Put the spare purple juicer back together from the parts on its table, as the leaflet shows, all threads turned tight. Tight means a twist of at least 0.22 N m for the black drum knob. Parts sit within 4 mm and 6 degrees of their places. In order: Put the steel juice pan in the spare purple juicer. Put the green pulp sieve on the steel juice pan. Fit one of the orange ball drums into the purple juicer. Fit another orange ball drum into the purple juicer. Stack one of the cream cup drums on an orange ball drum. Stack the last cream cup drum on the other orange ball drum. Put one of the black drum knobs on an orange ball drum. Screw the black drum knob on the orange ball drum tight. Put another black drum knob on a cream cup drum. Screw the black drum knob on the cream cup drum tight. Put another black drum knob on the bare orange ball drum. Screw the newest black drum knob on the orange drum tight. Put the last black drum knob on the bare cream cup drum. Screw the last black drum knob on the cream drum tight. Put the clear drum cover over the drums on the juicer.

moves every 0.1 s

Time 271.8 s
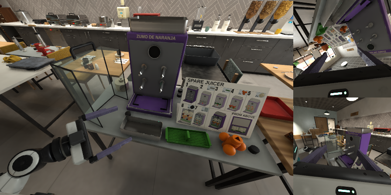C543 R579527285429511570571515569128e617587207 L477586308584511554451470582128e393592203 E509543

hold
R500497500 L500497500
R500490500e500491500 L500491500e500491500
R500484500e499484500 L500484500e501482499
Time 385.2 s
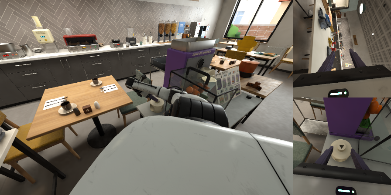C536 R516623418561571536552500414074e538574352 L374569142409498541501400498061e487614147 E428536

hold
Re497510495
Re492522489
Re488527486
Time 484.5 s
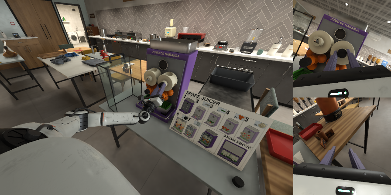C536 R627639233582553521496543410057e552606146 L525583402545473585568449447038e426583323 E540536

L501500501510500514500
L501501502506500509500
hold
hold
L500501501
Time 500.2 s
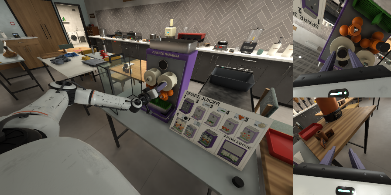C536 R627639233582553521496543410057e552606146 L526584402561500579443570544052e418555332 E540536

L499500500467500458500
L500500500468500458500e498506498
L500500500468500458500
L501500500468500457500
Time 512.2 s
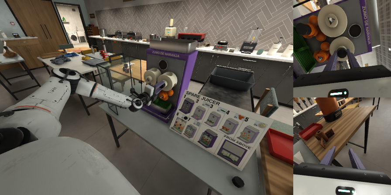C536 R627639233582553521496543410057e552606146 L526583403561500579513401490038e423544336 E540536

hold
hold
L500500500499500499517
hold
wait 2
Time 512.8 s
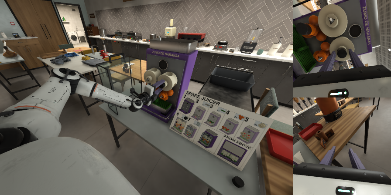C536 R627639233582553521496543410057e552606146 L526583403561500579512401491055e423544336 E540536

hold
hold
L493501486497501497510
L489504472494501494500
L501510464490502494500
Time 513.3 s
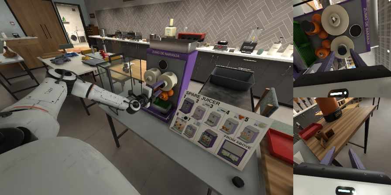C536 R627639233582553521496543410057e552606146 L524584397562501579507400496065e419544334 E540536

L519517461486504494500
L532521460484505495500
L536523460483505496500e525504509
L537524459482505496500e529504509
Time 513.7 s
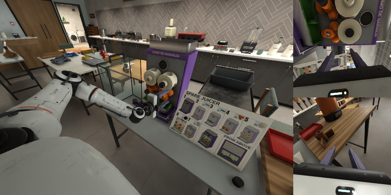C536 R627639233582553521496543410057e552606146 L535593379567514573500402519065e425546336 E540536

L537524458482505497500e531505508
L536524458481504497500e533505507
L535523457481503498500e533508505
L534523456481503499500e534509503
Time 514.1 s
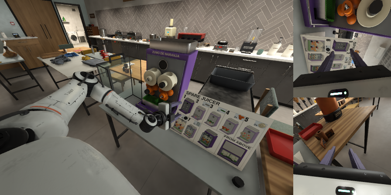C536 R627639233582553521496543410057e552606146 L551603361572530563497411546065e439549339 E540536

L532524454480502499500e533508502
L531524454480502500500e534508500
L530523453480501500500
L529522453480500500500
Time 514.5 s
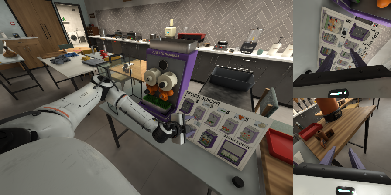C536 R627639233582553521496543410057e552606146 L564613343574545551498426567065e455553339 E540536

L529522454480499501500
L529522455480499502500
L529522454481498502500
L529521455481497502500
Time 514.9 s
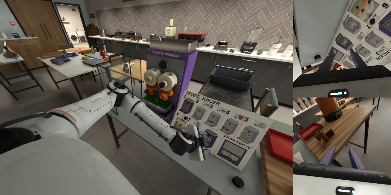C536 R627639233582553521496543410057e552606146 L577622322572559537497450587065e471559335 E540536

L529521456481497502500
L529521457482496503500
L529521458482496503500
L527519460482495503500
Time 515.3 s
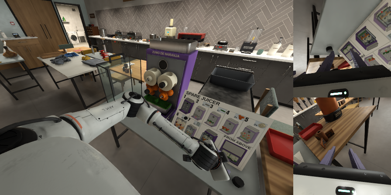C536 R627639233582553521496543410057e552606146 L591633301567572520492479598065e486565327 E540536

L524517464483494503500
L520514471487495503500
L515510478490496502500
L507505489
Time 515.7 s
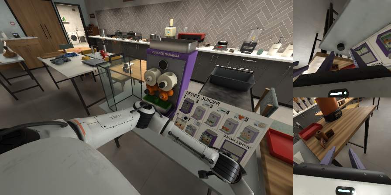C536 R627639233582553521496543410057e552606146 L600639287562578510485500599065e495570318 E540536

L502501497
L500500500500500500500
hold
L501501501
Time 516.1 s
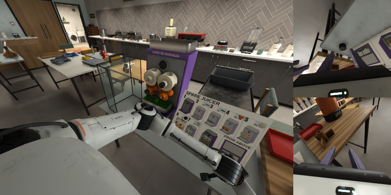C536 R627639233582553521496543410057e552606146 L601640286562578509484501599065e496570318 E540536

L506510502
L511520503500500501500
L513523504
L514521504
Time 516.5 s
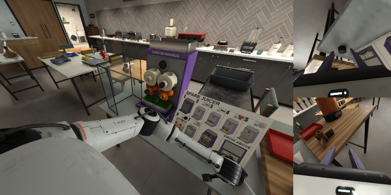C536 R627639233582553521496543410057e552606146 L606648288561579509484501599065e499573314 E540536

L512517503
L509512502
L505506501
hold
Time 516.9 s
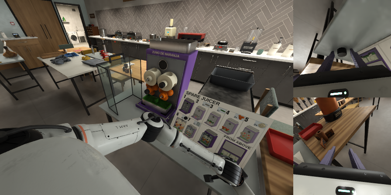C536 R627639233582553521496543410057e552606146 L609652289561579509484501599065e502575309 E540536

hold
L500500500500499500466
L500500500
hold
hold
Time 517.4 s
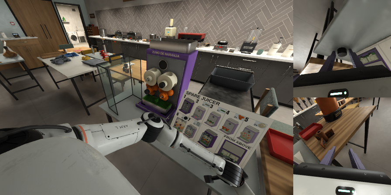C536 R627639233582553521496543410057e552606146 L609652289561579510483501599044e502575309 E540536

hold
hold
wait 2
L500487500494492499490
L498473502487483498500
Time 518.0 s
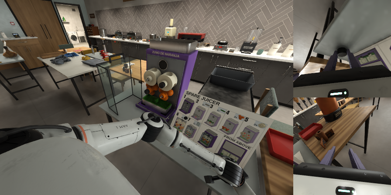C536 R627639233582553521496543410057e552606146 L609652289561579510482502598038e501575309 E540536

L490468512483475497500
L480471525480469495500
L472477535479466494500
L467483542480465493500
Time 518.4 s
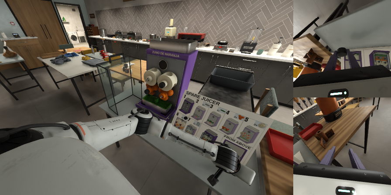C536 R627639233582553521496543410057e552606146 L601638298561578514441533574038e491577318 E540536

L464487545481465492500
L462488547481465492500
L462488547481465491500
L463488546481465490500
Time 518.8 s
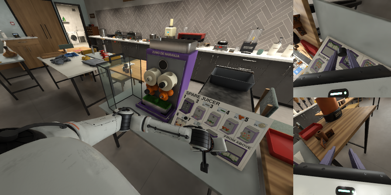C536 R627639233582553522496543410057e552606146 L585632318561576524421557522038e472582324 E540536

L463488546481465488500
L462488546481466487500
L462488546482466487500
L463488546482466486500
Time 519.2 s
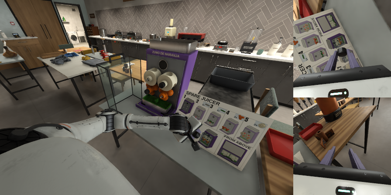C536 R627639233582553521496543410057e552606146 L568626339560572534437569464038e453586325 E540536

L463488546482467485500
L463488546482468483500
L463488545481468482500
L464488544481468482500
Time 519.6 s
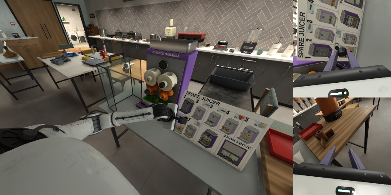C536 R627639233582553521496543410057e552606146 L551621359558569543483563424038e438588323 E540536

L464488544482469482500
L464488544482470481500
L464488543482470479500
L465489542482470479500
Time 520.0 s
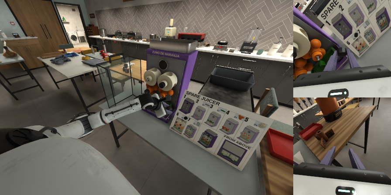C536 R627639233582553521496543410057e552606146 L535615378556565551537535414038e428588319 E540536

L468489539482471478500
L472490535482473478500
L478493526484477482500
L485496518488483486500
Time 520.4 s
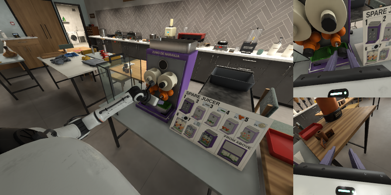C536 R627639233582553521496543410057e552606146 L524611392555562556571500430038e426591316 E540536

L493497509494490492500
L498499503
hold
hold
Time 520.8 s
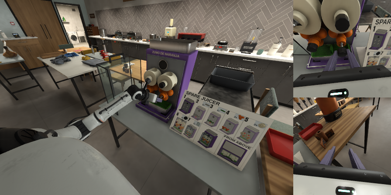C536 R627639233582553521496543410057e552606146 L521611396554561558579487440038e426592315 E540536

L503500502
L506499505499500500500
L507499508
L507500509
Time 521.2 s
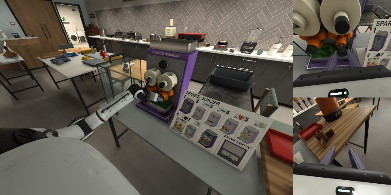C536 R627639233582553521496543410057e552606146 L523610398554562557579486440038e429592317 E540536

L507500508
L506500507
L504500505
L502500503501500500500
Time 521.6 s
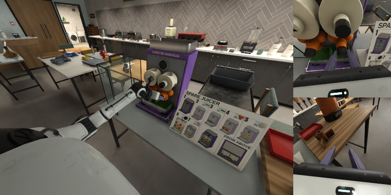C536 R627639233582553521496543410057e552606146 L525610401554562557579487440038e432591318 E540536

L501501502505500505500
L501501502510500511500
L501501502512500514500
L501501502511500513500
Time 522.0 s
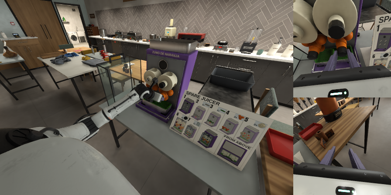C536 R627639233582553521496543410057e552606146 L525610401545562564579505439038e435591319 E540536

L501501502506501508500
hold
hold
L500501500500500500500
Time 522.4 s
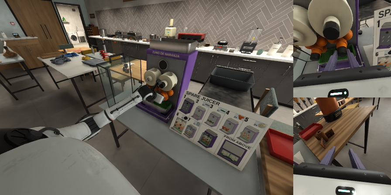C536 R627639233582553521496543410057e552606146 L525610401541562567579514440038e436591320 E540536

hold
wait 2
L501501501500500500518
hold
hold
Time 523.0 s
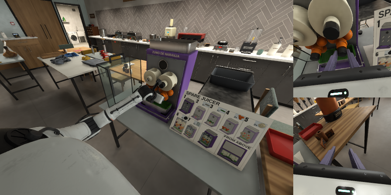C536 R627639233582553521496543410057e552606146 L525610401541562567579514440038e436591319 E540536

hold
hold
L500499501504501497500
L501499502510502493500
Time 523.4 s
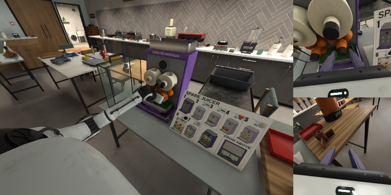C536 R627639233582553521496543410057e552606146 L525610402542559568579514440056e435592319 E540536

L501499503515502489500
L502499502519503486500
L502498501521504484500
L501498500520504484500
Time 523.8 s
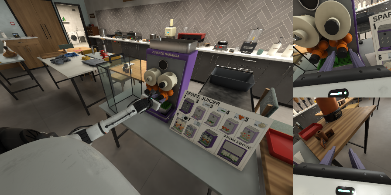C536 R627639233582553521496543410057e552606146 L526610403555530578579514440056e429600307 E540536

L500498500517503487500
L500499499514502490500
L500499499510501492500
L500500499507501495500
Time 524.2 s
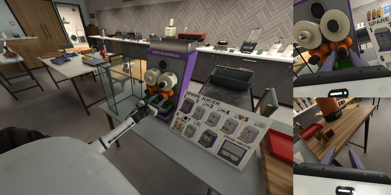C536 R627639233582553521496543410057e552606146 L526610402560504580579514440056e434610293 E540536

L500499500504501497500
hold
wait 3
L501500500500500500474
hold
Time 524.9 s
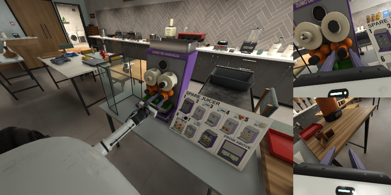C536 R627639233582553521496543410057e552606146 L526609402561500579578514440056e437611291 E540536

L500500500
hold
hold
hold
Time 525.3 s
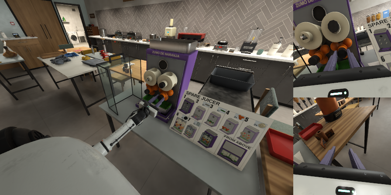C536 R627639233582553521496543410057e552606146 L526609402561500579578514440038e437611291 E540536

hold
L501500501
L501500501505500507500
L501500501518499524500
L501500501529499538500
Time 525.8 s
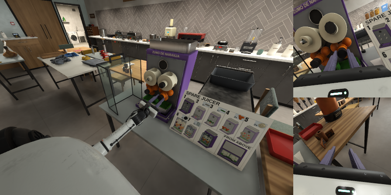C536 R627639233582553521496543410057e552606146 L526609402561500579577525441038e436610292 E540536

L501500501533500543500
L501500501534500544500
L501500501534500544500
L502500501534500544500
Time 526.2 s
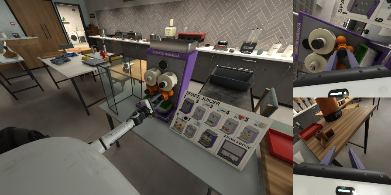C536 R627639233582553521496543410057e552606146 L526609402561500579539587470038e433608295 E540536

L502500501534500544500e487488517
L502500501534500545500
L502500501534500545500
L502500501534500544500
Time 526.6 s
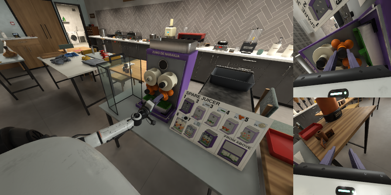C536 R627639233582553521496543410057e552606146 L526609402561500580467591526038e426602303 E540536

L502500501534500544500
L502500501534500545500
L502500501534500545500
L502500501533500544500
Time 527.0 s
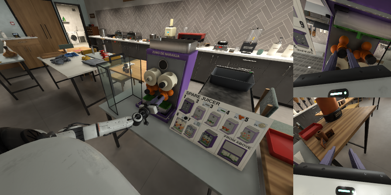C536 R627639233582553521496543410057e552606146 L526609402561499579424529558038e422593312 E540536

L502500501533500544500
L502500501534500545500
L502501501534500545500
L502501501533500544500
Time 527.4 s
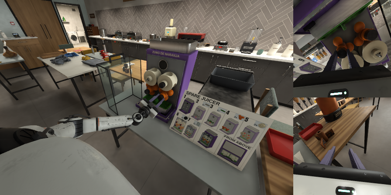C536 R627639233582553521496543410057e552606146 L526609402561499579428458555038e421587317 E540536

L502501501533500544500
L502501501534500544500
L502501501534500545500
L501501501534499545500
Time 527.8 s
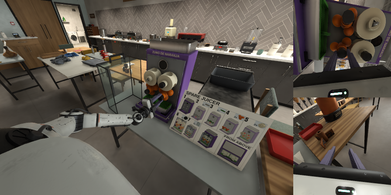C536 R627639233582553521496543410057e552606146 L526609403561500579484402512038e421582322 E540536

L501501501534500544500
L501501501528500537500
L501501501515500521500
L501501501505500507500
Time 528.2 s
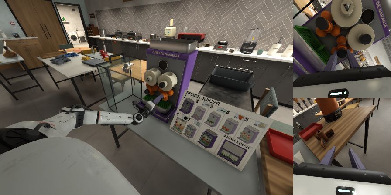C536 R627639233582553521496543410057e552606146 L526609403561500579533409474038e422579324 E540536

hold
hold
L500500500
hold
hold
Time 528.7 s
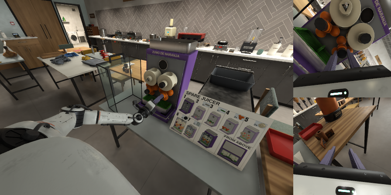C536 R627639233582553521496543410057e552606146 L526609402561500579534410473038e421579324 E540536

hold
L500500500500500500514
hold
hold
hold
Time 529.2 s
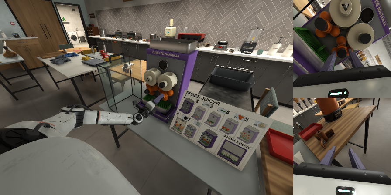C536 R627639233582553521496543410057e552606146 L526609402561500579534410473052e421579324 E540536

L500500500497500496500
L500500501484500479500
L500501500471500463500
L500500499466500456500
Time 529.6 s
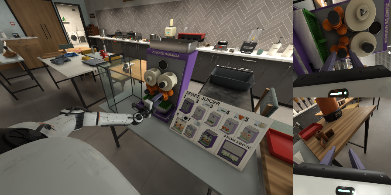C536 R627639233582553521496543410057e552606146 L526609402561500579497400502052e421580322 E540536

L500500499465500455500
L500500499466500455500
L499500499466500454500
L499500499465500454500
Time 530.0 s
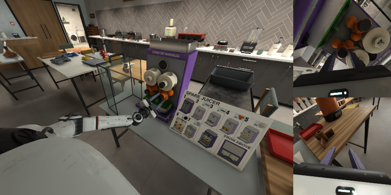C536 R627639233582553521496543410057e552606146 L526609402561500579438438548052e421586318 E540536

L499500500465500455500
L500500500466500455500
L500500500466500455500
L500500500466500455500
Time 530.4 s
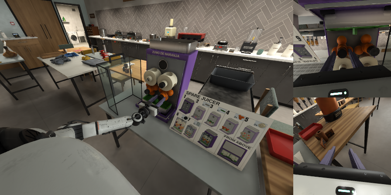C536 R627639233582553521496543410057e552606146 L526609402561500579421509561052e421592312 E540536

L500500500466500455500e506516485
L500500500465500455500
L500500500465500455500
L500500500465500455500
